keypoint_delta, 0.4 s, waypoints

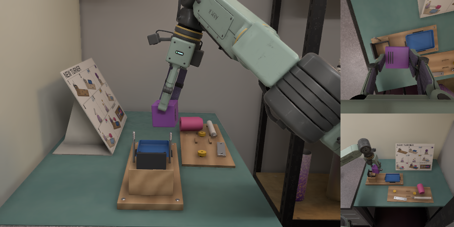R -2 173 731, -27 96 6, 19 -1 98, 57. Base. Camera 392, 1 27 96, 100 -3 0

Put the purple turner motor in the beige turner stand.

R475516451511499498483501473 B500500500
